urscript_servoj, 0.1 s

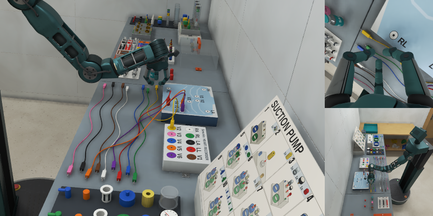R joints 9 34 85 62 -101 114, 576 64 79, 11 33 -94, -17 -92 -34, 22, tips 0 -19 152, 17 10 153, -17 10 152. Torso joints 628. Base. Camera 242 -1289 705, 23 85 -48, 97 -22 9
servoj([0.1646, 0.5881, 1.4778, 1.0773, -1.7669, 1.9831])
rq_move(217)
set_thumb([0.000, -0.019, 0.152])
set_index([0.017, 0.010, 0.153])
set_middle([-0.017, 0.010, 0.152])
set_torso([0.628])
set_base([0.000, 0.000, 0.0000])

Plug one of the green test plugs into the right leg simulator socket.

servoj([0.1834, 0.5024, 1.4811, 1.2157, -1.6677, 1.9509])
set_thumb([0.000, -0.020, 0.152])
set_base([0.000, 0.000, 0.0002])
